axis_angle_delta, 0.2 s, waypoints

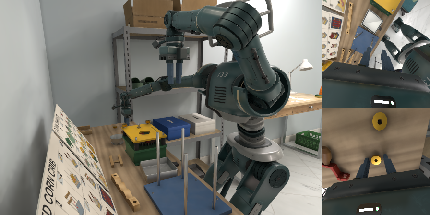R 518 -571 16, 0 0 -100, 24 -97 0, 40. L 329 100 384, 1 0 -100, -86 -50 -1, 30. Base. Camera 508 849 455, -16 -96 -22, -99 17 -2

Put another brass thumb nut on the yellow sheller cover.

right position: 0.0 0.0 0.0; rotation: -0.05 0.46 -0.89 0.3; gripper: 0.0
left position: 0.0 0.0 0.0; rotation: 0.48 -0.88 0.03 0.5
base: 0.0 0.0 0.0
